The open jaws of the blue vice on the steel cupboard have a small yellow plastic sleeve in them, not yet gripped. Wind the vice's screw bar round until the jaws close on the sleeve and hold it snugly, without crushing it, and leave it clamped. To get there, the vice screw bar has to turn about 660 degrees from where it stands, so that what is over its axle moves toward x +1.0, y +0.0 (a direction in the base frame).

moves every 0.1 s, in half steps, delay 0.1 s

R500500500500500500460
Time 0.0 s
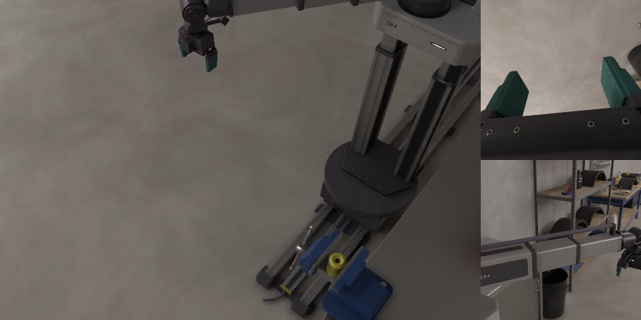C553 R463754533500600500575500434094e487705538

R503500480494500498460
R510500450487502495460
R516498421479502492500
R524494400472502488460
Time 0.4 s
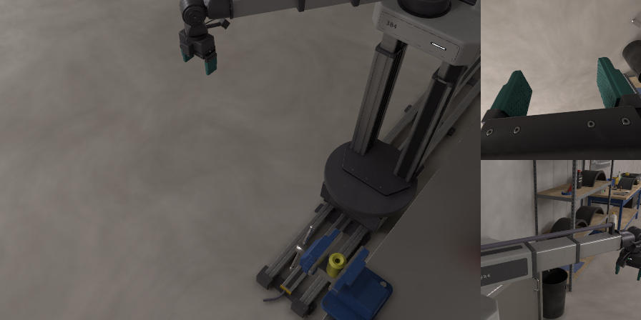C553 R464754526502600494575495434080e487705536

R528490389469502485460
R531486386468504484460
R535482387468504482460
R538478390469502480460
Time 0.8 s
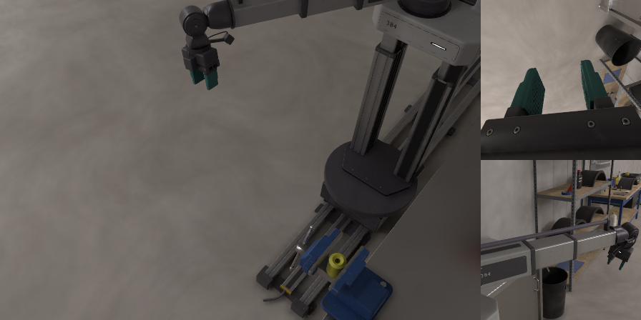C553 R470752503512596473572473436044e488705525

R540476391469500480461
R541472394470500478500
R545468393470500476500
R547464396471500475500
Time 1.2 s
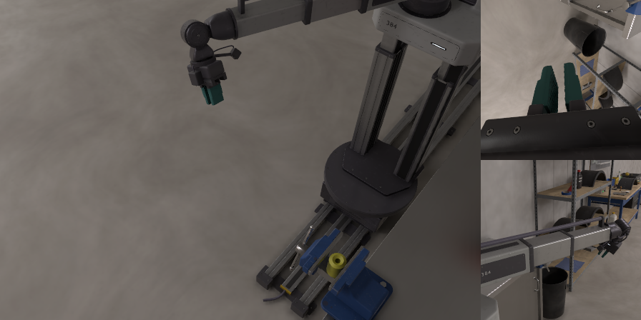C553 R478747481525585454566451443008e489705514

R550460399471498475500
R551456400471498475500
R554454405472498473500
R556450405472496471500
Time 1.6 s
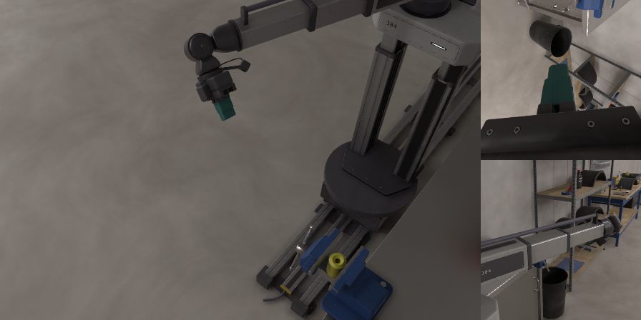C553 R488739460539569440555430455000e491705502

R558446410473494469500
R557444414476494468500
R557442421476494468500
R557440425476492468500
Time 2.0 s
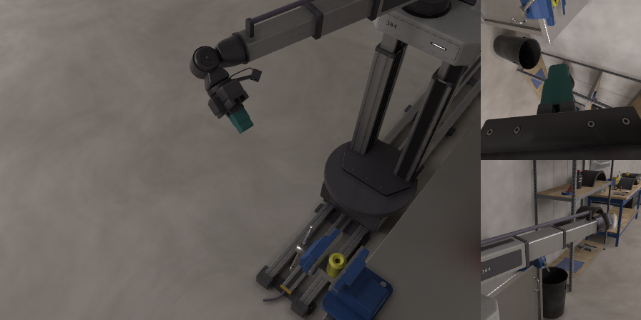C553 R500728442554548431540413471000e494705490

R558438429476490468500
R556438435478490467500
R554438439480490467500
R555436443480488467500
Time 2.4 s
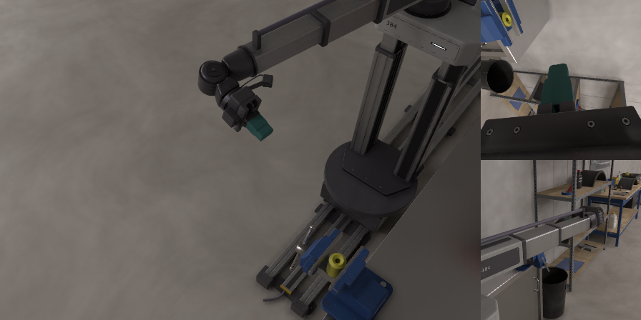C553 R511717428567524429520403487000e499705478

R547442453481490470500
R539452463485490476500
R525466479489494483500
R510482491
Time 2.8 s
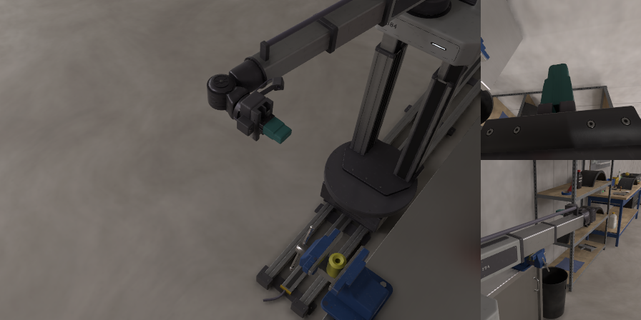C553 R521706418574503433502400498000e503705467

hold
R500498500
hold
R500500500
R500504500
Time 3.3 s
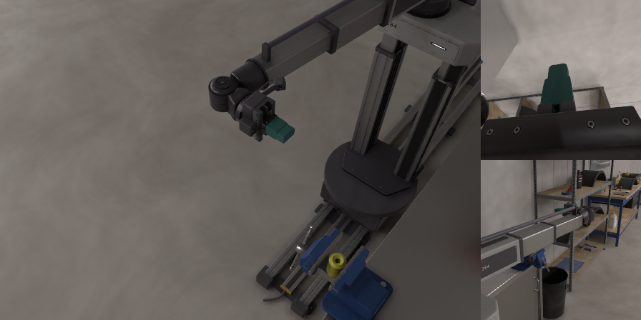C553 R521705418575500433500400500000e504705466

R500510500e498510499
R500518500e498518499
R500524500e498526499
R500532500e498532499
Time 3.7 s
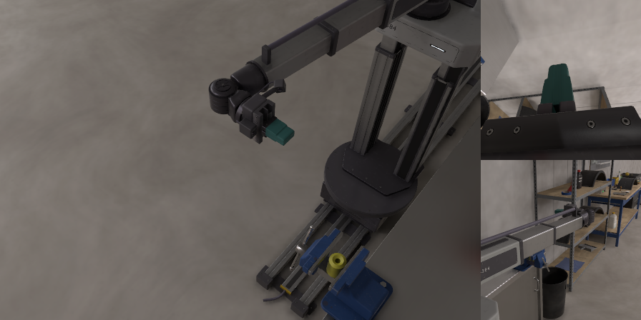C553 R521708418575500433500400500000e504707466

R500538500e498538499
R500546500e498542499
R500552500e498546499
R500558500e498546499
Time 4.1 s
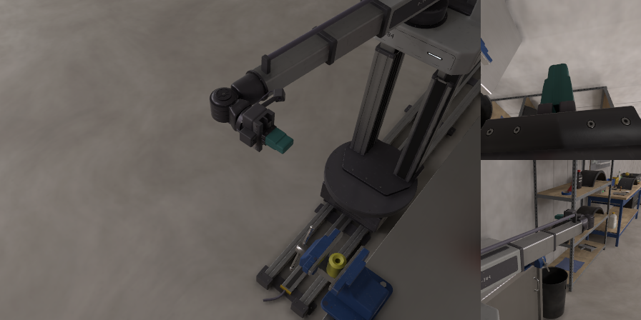C553 R521716418575500433501400500000e504714466

R500556500e498546499
R500554500e498546499
R500554500e498546499
R500552500e498546499
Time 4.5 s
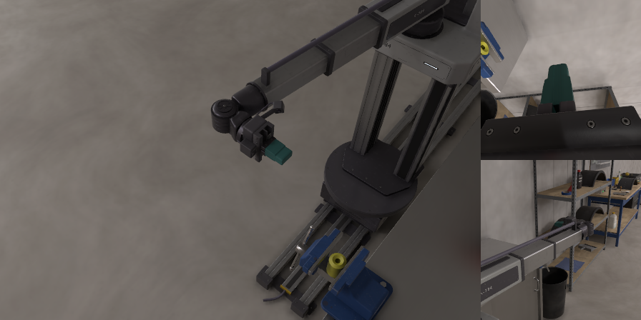C553 R521727418575502433502400499000e504724466

R500554500e498546499
R498552499e498546499
R500552500e498546499
R500552500e498546499
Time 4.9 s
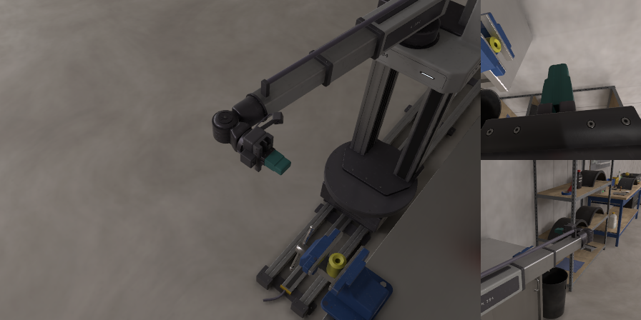C553 R521737418575502433502400499000e504734466

R500552500e498546499
R500554500e498546499
R500554500e498546499
R500550500e498546499
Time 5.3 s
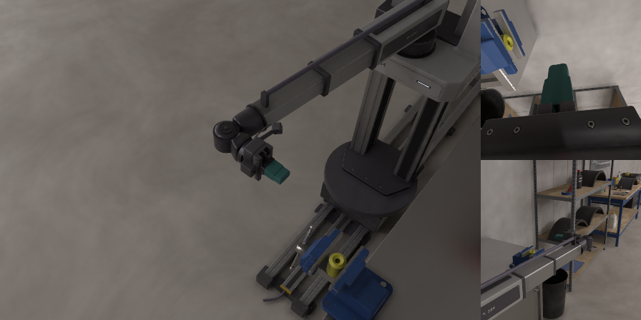C553 R521747418575502433502400499000e504744466

R500550500e498546499
R500552500e498546499
R500554500e498546499
R500554500e498546499
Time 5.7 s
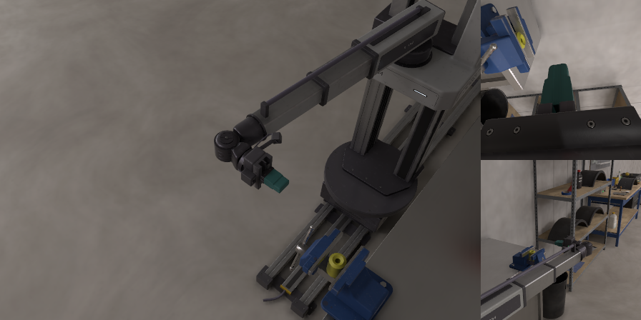C553 R521757418575502433502400499000e504754466

R500552500e498546499
R500552500e498546499
R500552500e498546499
R500552500e498546499
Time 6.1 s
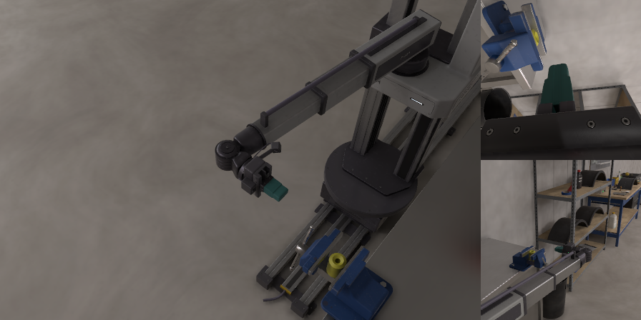C553 R521767418575502433502400499000e504764466

R500550500e498546499
R500552500e498546499
R500554500e498546499
R500552500e498546499
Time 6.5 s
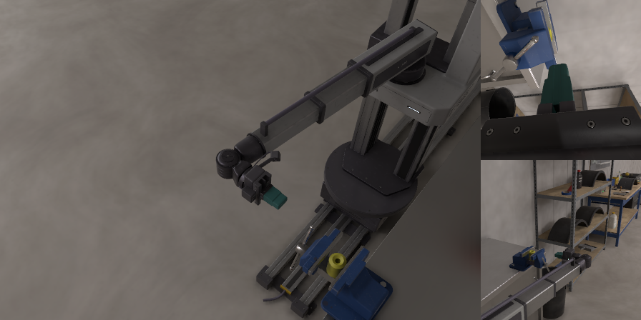C553 R521777418575502433502400499000e504774466

R500550500e498546499
R500552500e498546499
R500554500e498546499
R500552500e498546499
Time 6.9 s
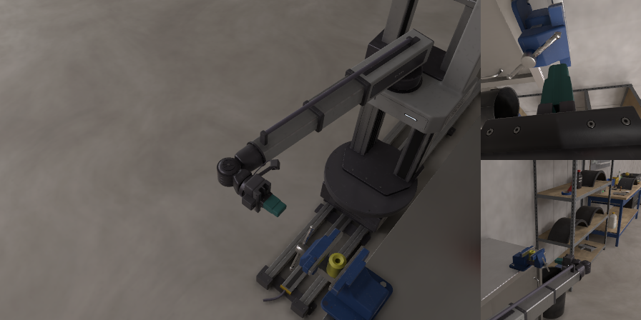C553 R521787418575502433502400499000e504784466

R500550500e498546499
R500548500e498546499
R500542500e498546499
R500534500e498538499
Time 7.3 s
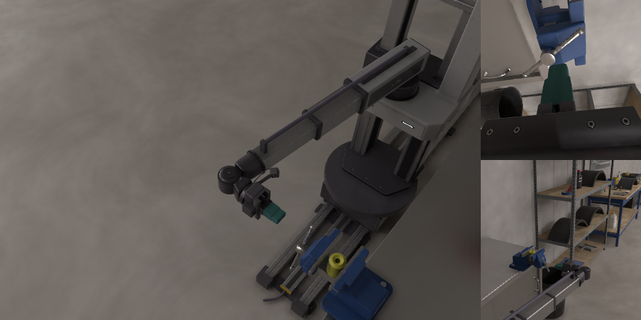C553 R521796418575501433501400500000e504794466

R500524500e498526499
R500514500e498516499
R500508500e498508499
hold
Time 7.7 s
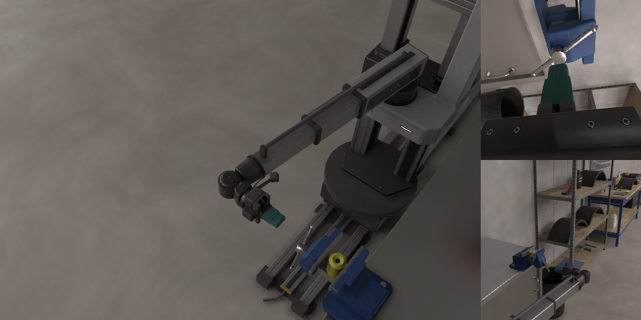C553 R521801418575500433500400500000e504801466

hold
hold
R518504492502498501500
R540508485503498503500
R560512475505500504500
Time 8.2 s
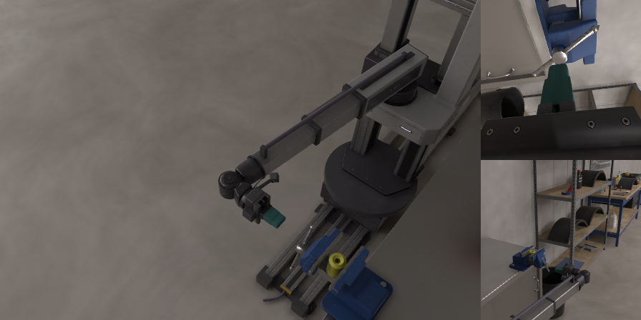C553 R522801417575501434501400500000e505801465

R570512472504500506500
R568510471503500503500
R559504473
R546494472497500497500
